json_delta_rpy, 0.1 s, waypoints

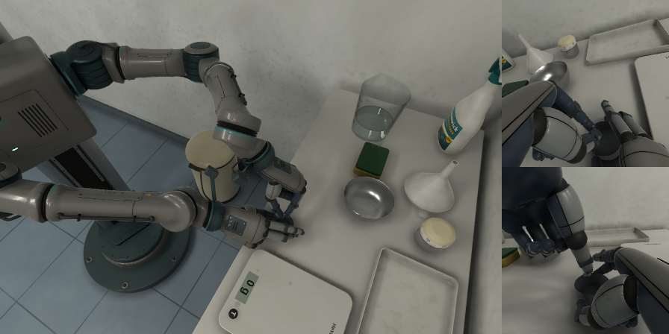R 646 336 19, 3 74 -68, 97 14 19, 60, tips 14 41 119, 24 125 108, 5 108 122, -8 26 68, -18 29 65. L 664 346 62, 17 -24 -96, -66 -75 7, 0, tips 22 -41 122, 21 -55 121, 5 -29 74, -8 -27 68, -18 -29 64. Camera 852 123 626, -47 35 -81, 64 77 -4

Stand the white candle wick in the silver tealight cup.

{"right": {"position": {"x": -0.2, "y": -0.2, "z": -0.5}, "rotation": {"roll": -0.5, "pitch": -0.4, "yaw": -0.1}, "grip": 0.63, "thumb": {"thumb_x": 0.4, "thumb_y": 0.5, "thumb_z": 0.2}, "index": {"index_x": 0.1, "index_y": -0.7, "index_z": 0.1}, "middle": {"middle_x": -0.8, "middle_y": -1.4, "middle_z": -0.1}, "ring": {"ring_x": -1.3, "ring_y": 0.1, "ring_z": 1.0}, "little": {"little_x": 1.1, "little_y": 0.2, "little_z": 0.0}}, "left": {"position": {"x": 0.2, "y": -0.5, "z": -0.4}, "rotation": {"roll": 0.0, "pitch": -0.1, "yaw": 0.0}, "thumb": {"thumb_x": 0.0, "thumb_y": -1.5, "thumb_z": -0.6}, "index": {"index_x": -0.1, "index_y": 1.6, "index_z": -0.5}, "middle": {"middle_x": 0.0, "middle_y": 0.0, "middle_z": -0.1}, "ring": {"ring_x": -0.4, "ring_y": 0.0, "ring_z": 0.3}, "little": {"little_x": 1.3, "little_y": -0.2, "little_z": -0.3}}}
